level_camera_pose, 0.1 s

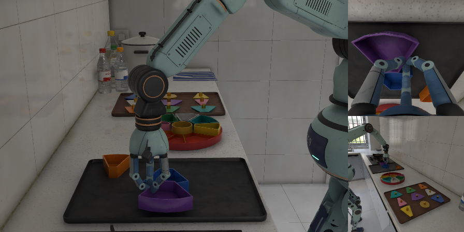R -62 462 898, -1 100 0, -87 -1 49, 0, tips 0 -9 146, 5 4 146, -5 4 145. Base. Camera 514, 0 30 95, 100 1 0
R484615475499600500413499549000t500500500i500500500m500500500 B500500500

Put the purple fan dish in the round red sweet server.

R485607478500600500412500547034t500527482i470482471m531482471
